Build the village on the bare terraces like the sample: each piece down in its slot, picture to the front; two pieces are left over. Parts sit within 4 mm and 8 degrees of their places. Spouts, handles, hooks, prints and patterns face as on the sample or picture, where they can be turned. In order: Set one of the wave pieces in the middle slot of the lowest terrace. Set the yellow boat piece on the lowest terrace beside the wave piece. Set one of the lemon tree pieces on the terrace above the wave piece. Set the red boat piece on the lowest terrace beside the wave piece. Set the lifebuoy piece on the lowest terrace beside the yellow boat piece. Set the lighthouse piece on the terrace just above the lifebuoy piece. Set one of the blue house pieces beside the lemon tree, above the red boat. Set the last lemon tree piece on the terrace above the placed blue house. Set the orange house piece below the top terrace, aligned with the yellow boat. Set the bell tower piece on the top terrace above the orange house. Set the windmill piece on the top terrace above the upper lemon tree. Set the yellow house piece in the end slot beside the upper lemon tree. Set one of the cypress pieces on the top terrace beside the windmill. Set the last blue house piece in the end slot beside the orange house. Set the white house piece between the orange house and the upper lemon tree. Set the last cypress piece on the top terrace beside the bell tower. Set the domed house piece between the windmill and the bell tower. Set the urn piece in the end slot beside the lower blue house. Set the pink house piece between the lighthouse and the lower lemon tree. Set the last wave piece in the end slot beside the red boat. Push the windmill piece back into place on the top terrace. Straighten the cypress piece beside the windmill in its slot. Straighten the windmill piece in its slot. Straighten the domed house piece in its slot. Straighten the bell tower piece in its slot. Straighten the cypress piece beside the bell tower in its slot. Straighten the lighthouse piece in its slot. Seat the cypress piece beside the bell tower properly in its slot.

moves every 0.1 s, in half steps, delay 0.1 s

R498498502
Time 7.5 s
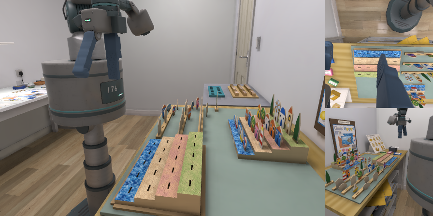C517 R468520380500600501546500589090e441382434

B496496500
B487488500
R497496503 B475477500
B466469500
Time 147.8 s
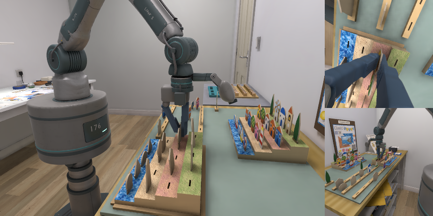C517 R514568398499600500598501480006e456439436

hold
R500490500
R506474499
R506446501
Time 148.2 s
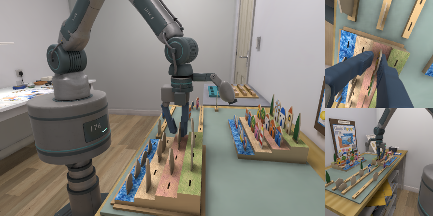C517 R514568398499600501598501480014e456438436

R504418501
R508412519
R525428548
R541456577
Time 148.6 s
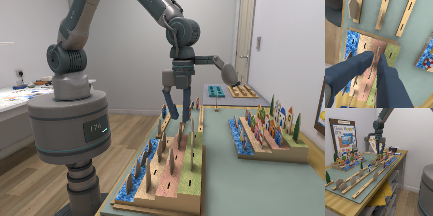C517 R515554398499600500598501480014e452433440

R548476592
R551488597
R550494600
R550498600
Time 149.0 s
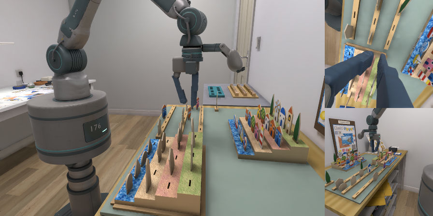C517 R524548415499600500598501480014e454430449

R549498598
R551498597
R551496597
R549498598
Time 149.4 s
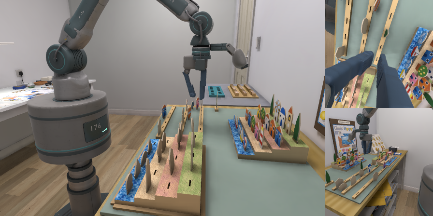C517 R535548435499600500598501480014e459432458

R549496598
R551496597
R549496598
R549498596
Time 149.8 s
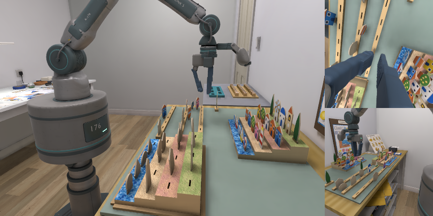C517 R546548455499600500598501480014e465435467

R549498596
R549496596
R549496598
R549498596
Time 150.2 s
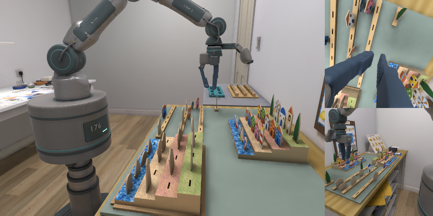C517 R555548473499600499598501480014e471442476

R549502594
R545508587
R538516574
R525522550
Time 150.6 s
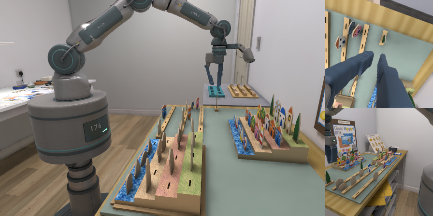C517 R566549495498600499598501480014e478451486

R512524526
R502518508
hold
R496500499
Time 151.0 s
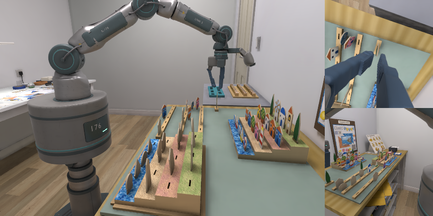C517 R570554502499600500598501480014e482457489

hold
hold
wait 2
R497496497
hold
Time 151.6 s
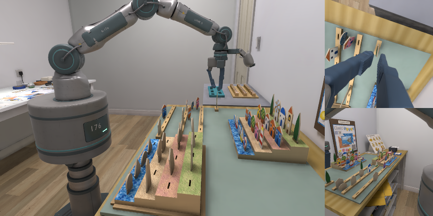C517 R570554502499600500598501480014e482457489

R495496497
hold
hold
R498508500
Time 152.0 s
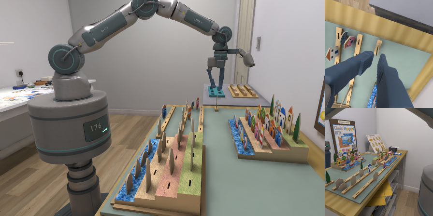C517 R570554501499600500598501480014e482457489

R498522500
R498540498
R496548499
R494552499
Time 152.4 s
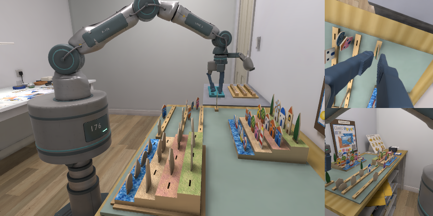C517 R570560501499600500598501480014e483459489

R492550502
R492534500
R494514499
R496502499
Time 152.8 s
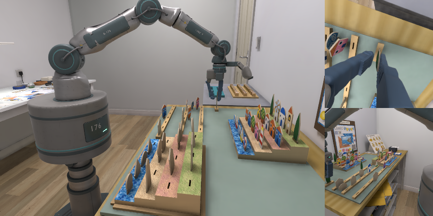C517 R569569502499600500598501480014e485462490

hold
R496498501500500498486
hold
hold
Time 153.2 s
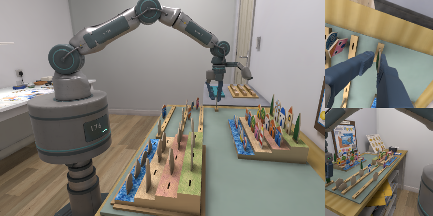C517 R569570502500600500598500480005e485462490

R498496498
R498494498
R498486498
R498476498
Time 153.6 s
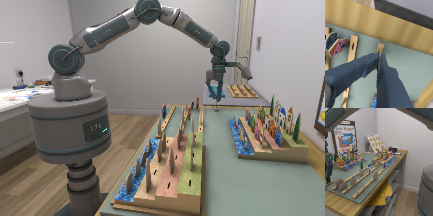C517 R569569502500600500598500480002e485462490

R498466498
R498464500
R498474500
hold
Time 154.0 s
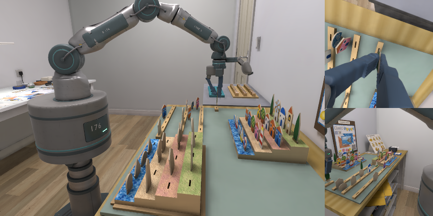C517 R569563502500600500598500480002e483459489

R496496499
hold
R495494497
R493484487
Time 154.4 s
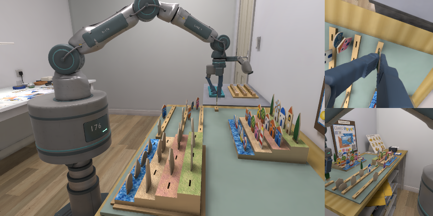C517 R569563502500600500598500480002e483459489

R486472470
R473466442
R462470418
R456476401500500502500
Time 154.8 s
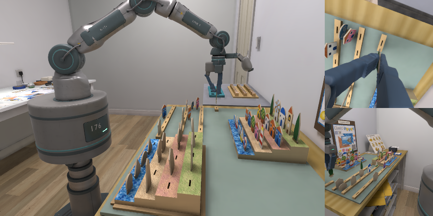C517 R566558494500600500598500480002e481454486

R455482395
R453486393
R453486395
R453486395
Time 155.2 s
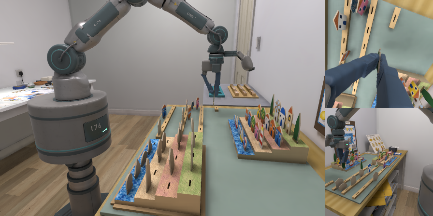C517 R557555473499600500598501480002e475445476

R453486393
R453488393
R453488393
R455486395
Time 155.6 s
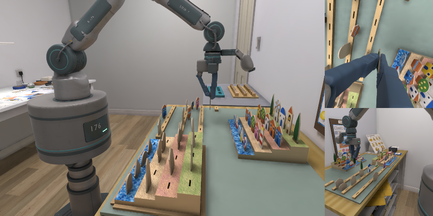C517 R548553451499600501598501480002e469440466

R453488395
R453486393
R451488394
R453488393
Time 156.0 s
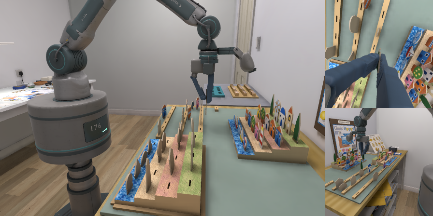C517 R540551432499600501598501480002e463436456

R453488395
R453490395
R456494399
R460506410
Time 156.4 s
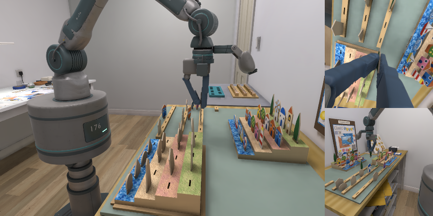C517 R530550408499600501598501480002e458435446

R469516429
R479524458
R490524484
R498516498
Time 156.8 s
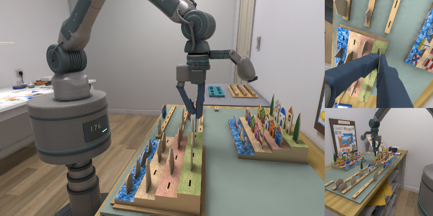C517 R525553395499600501598501480002e457438438

hold
hold
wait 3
R499498504
hold
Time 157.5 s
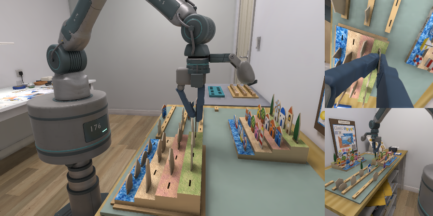C517 R525555395499600500598501480002e458439438

hold
hold
R498502500
R498506500
R498512500
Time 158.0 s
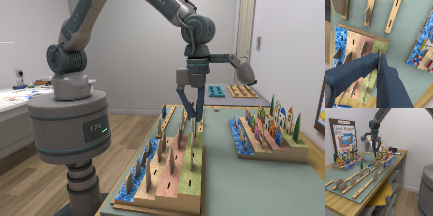C517 R525556396499600500598501480002e458439438

R498514500
R498516500
R498514502
R498508502
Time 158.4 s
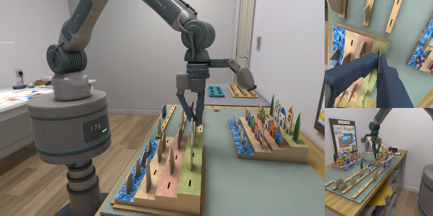C517 R525559395499600500598501480002e459440437

hold
hold
R498498500500500500510
hold
hold
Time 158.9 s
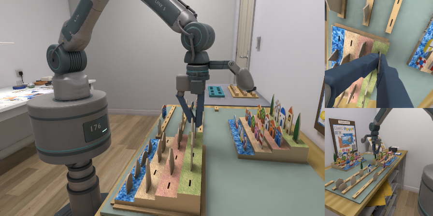C517 R525560396499600500598501480002e459441437

R500498502
hold
R500498502500500500493
hold
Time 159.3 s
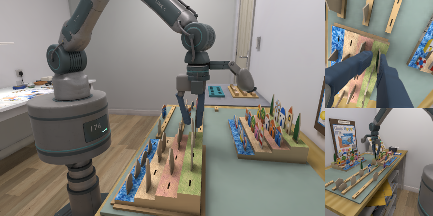C517 R525560396499600500598501480016e459441437

hold
R500488500500500500506
R502470500
R504440501
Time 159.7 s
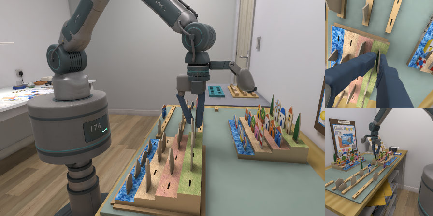C517 R525559395499600501598501480008e459441437

R502408502
R494404520500502498500
R481434555500504500500
R472472588500506500500
